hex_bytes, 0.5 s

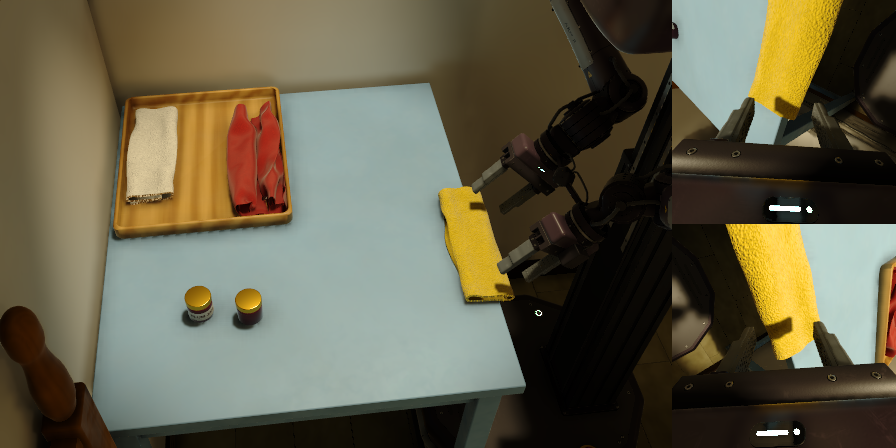R 284 994 936, -65 76 -8, -76 -64 9, 64. L 303 993 767, -65 76 -8, 72 64 26, 65. Base. Camera 1039, 0 75 66, 100 0 0

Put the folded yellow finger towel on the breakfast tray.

7D373793C80080080069E7D38D994681380A81C699800800800
